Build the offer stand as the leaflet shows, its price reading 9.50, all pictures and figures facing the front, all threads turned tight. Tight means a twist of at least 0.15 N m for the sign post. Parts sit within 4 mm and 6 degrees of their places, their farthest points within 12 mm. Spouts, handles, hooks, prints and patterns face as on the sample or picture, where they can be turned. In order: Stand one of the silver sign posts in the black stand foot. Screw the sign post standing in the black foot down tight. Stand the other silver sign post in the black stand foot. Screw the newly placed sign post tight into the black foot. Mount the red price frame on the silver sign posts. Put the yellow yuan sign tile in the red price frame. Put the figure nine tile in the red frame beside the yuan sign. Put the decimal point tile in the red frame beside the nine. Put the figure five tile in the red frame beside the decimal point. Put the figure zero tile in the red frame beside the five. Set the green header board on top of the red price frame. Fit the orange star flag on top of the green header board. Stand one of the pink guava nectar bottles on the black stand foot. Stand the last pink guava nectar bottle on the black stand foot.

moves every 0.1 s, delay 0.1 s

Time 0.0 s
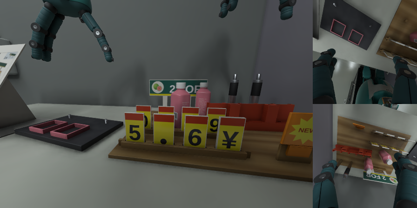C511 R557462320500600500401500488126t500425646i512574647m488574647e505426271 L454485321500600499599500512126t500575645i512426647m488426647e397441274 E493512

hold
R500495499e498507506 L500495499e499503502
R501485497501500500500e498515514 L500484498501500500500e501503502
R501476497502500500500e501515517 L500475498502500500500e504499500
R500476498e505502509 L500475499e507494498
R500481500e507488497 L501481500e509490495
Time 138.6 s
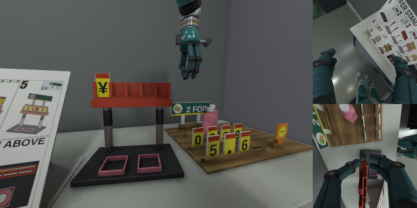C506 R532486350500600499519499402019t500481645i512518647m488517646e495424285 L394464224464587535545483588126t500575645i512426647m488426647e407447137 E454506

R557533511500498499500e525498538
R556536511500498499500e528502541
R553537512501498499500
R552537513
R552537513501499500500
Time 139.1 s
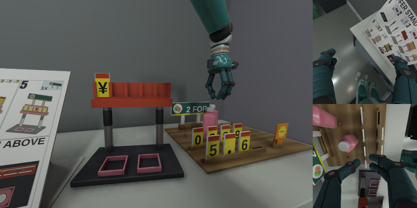C506 R566508357500600499523499403019t500481645i512518647m488517646e514425310 L394464224464587535545483588126t500575645i512426647m488426647e407447137 E454506

R549537513500498500500
R542532512
R533525510501499499500
R523517507
R513510504
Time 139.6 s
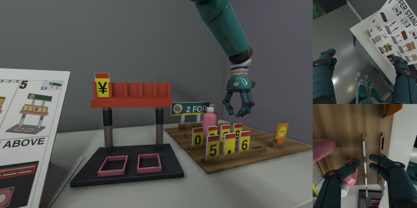C506 R586523363500600499525499403019t500481645i512518647m488517646e529432324 L394464224464587535545483588126t500575645i512426647m488426647e407447137 E454506

R506505502
hold
R500500500
hold
R500501500
R501506500
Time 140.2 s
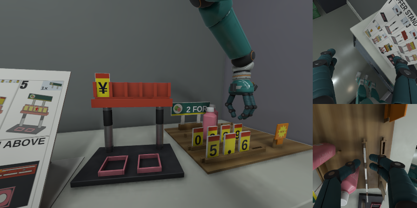C506 R588525363500600500525500403019t500481645i512518647m488517646e533433327 L394464224464587535545483588126t500575645i512426647m488426647e407448137 E454506

R502512501
R502517501
R502519500
R501516500
R500511500
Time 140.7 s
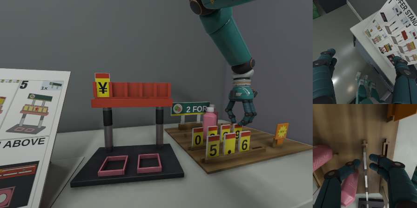C506 R589533364500600500526500403019t500481645i512518647m488517646e535437330 L394464224464587535545483588126t500575645i512426647m488426647e407447137 E454506

R500506500
hold
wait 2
Rt500505500i500495500m500495500
hold
Ri500495500
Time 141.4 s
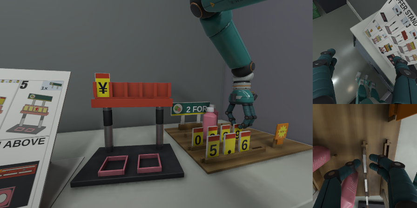C506 R589535364500600500525500403018t500482645i512517647m488517646e535438330 L394464224464587535545483588126t500575645i512426647m488426647e407447137 E454506

Rt500505500i500495500m500495500
Rt500504500i500495500m500495500
Rt500504500i500495500m500495500
Rt500505500i500495500m500495500
Rt500499500i500497500m500498500
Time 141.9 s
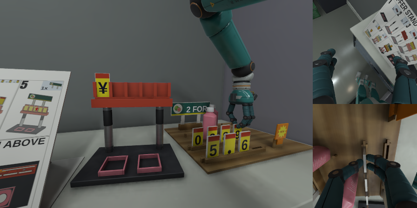C506 R589535364500600500525500403003t500489646i512509647m488509647e535438330 L394464224464587535545483588126t500575645i512426647m488426647e407447137 E454506

Rt500504498i500496498m500497498
Rt500509495i500493496m500493496
Rt500514493i500491495m500491495
Rt500513494i500492496m500492496
Rm500492497
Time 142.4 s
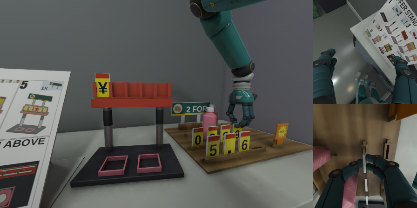C506 R589535364500600500526500403000t500490645i512508646m488508646e535438330 L394464224464587535545483588126t500575645i512426647m488426647e407447137 E454506

hold
hold
R500491500
R500480500
R501466501
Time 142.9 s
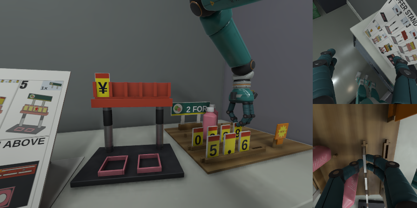C506 R589532364500600500525500403000t500491645i512508646m488508646e535437330 L394464224464587535545483588126t500575645i512426647m488426647e407447137 E454506

R502456500
R495447495500501501500
R485444488
R472447482499502500500
R462455477
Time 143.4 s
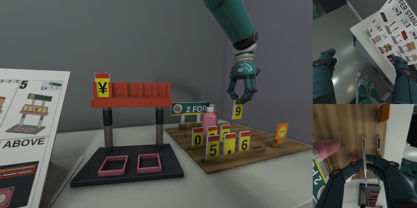C506 R583503359500600500523500403000t500491645i512508646m488508646e525424317 L394464224464587535545483588126t500575645i512426647m488426647e407447137 E454506

R455462475499502500500
R450467474499502500500
R447472475499502500500
R445475476499502500500
R443477476499502500500e467503453
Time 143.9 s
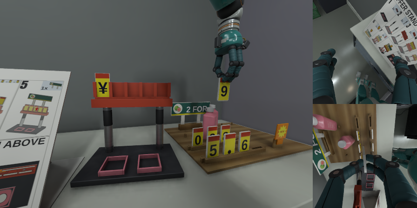C506 R556485345501600500520499402000t500491645i512508646m488508646e503421293 L394464224464587535545483588126t500575645i512426647m488426647e407447137 E454506

R443479478499502501500
R442481479499503501500
R440483481
R439484484499502501500
R437485486499502501500
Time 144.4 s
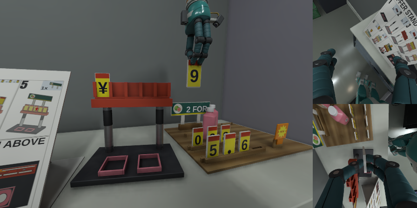C506 R527476335501600499516499401000t500491645i512508646m488508646e490426274 L394464224464587535545483588126t500575645i512426647m488426647e407447137 E454506

R437486488499502501500e489513476
R436487491499502501500e493509480
R435488495499502501500e499501487
R436489499e500500496
R438490506499501501500e503496506
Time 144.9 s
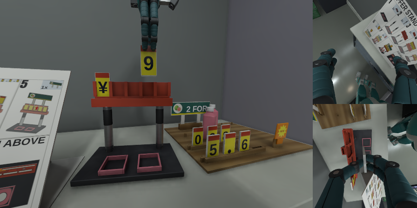C506 R489467330501600498512498401000t500491645i512508646m488508646e485432260 L394464224464586535545483588126t500575645i512426647m488426647e408447137 E454506

R445496513499501501500e503496519
R462501523e503498527
R481508529
R493508526t500511495i500491496m500490496
R498505518
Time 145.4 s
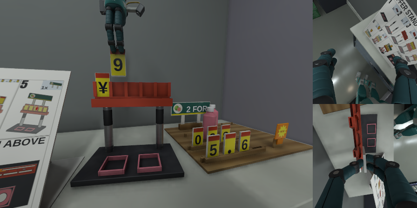C506 R472468340501600497511497401000t500491645i512508646m488508646e486432271 L394464224464587535545483588126t500575645i512426647m488426647e407447137 E454506

R499503509
hold
hold
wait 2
R499502500499501500500
R498503500
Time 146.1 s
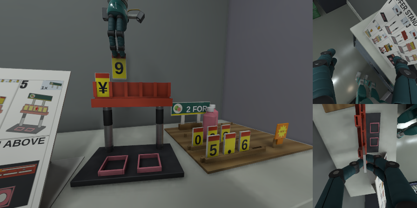C506 R471469343500600497511497401000t500491645i512508646m488508646e486432275 L394464224464587535545483588126t500575645i512426647m488426647e407447137 E454506

R498504501498501500500
R498505500498501500500
R499505500
R499505500
R500505500
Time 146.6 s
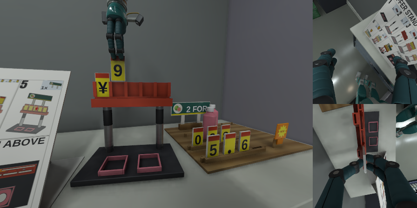C506 R470471343500600495509495401000t500491645i512508646m488508646e486433276 L394464224464587535545483588126t500575645i512426647m488426647e407447137 E454506

R500505500
R500504500
R500504500
hold
hold
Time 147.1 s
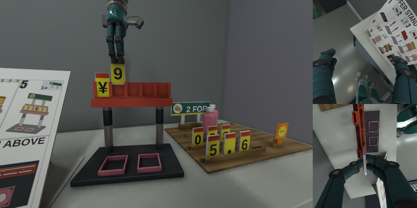C506 R470474343500600495509495401000t500491645i512508646m488508646e485434276 L394464224464587535545483588126t500575645i512426647m488426647e407447137 E454506

hold
R500506500
R500513500
R500518500
R500518500
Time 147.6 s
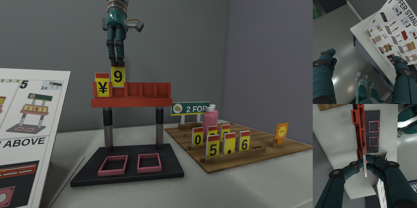C506 R470477343500600495509495401000t500491645i512508646m488508646e484436275 L394464224464587535545483588126t500575645i512426647m488426647e407447137 E454506

R500517500
R500515500
R500511500500501499500
R500507499
R500504500500500500500
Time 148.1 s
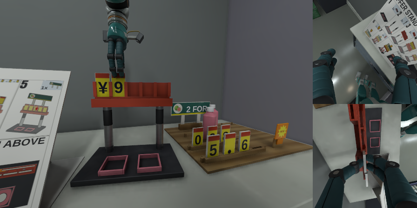C506 R470485343501600495509495401000t500491645i512508646m488508646e482440274 L394464224464587535545483588126t500575645i512426647m488426647e407447137 E454506

hold
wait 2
R500502500t500505498i500496499m500495498
Rt500499500i500499500m500499500
Rt500498500i500501500m500502500
R500500500t500497500i500503500m500503500
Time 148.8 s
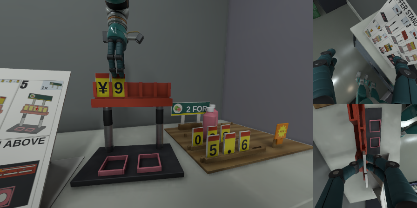C506 R470485343501600495509495400001t500490645i512508646m488508646e482440274 L394464224464587535545483588126t500575645i512426647m488426647e407447137 E454506

R500493501t500497500i500504500m500504500
R500485501t500495500i500507500m500506500
R500483501
R500486501m500504500
R500492500
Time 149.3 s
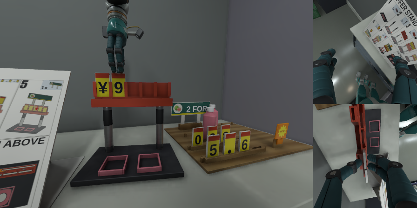C506 R470480343501600495508495400013t500484645i512514646m488514646e483438275 L394464224464586535545483588126t500575645i512426647m488426647e407447137 E454506

hold
hold
R509498501t500498500i500501500m500502500e503494499
R520495502500499500500
R536493502
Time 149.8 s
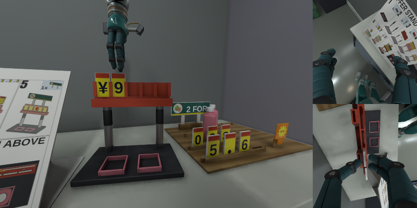C506 R472478344501600495508495401016t500483645i512516646m488516646e484436275 L394464224464587535545483588126t500575645i512426647m488426647e407447137 E454506

R550493502500498500500
R559495502501498500500
R563500502501497500500
R564507501501497499500e510486503
R562514500501497499500e510488507
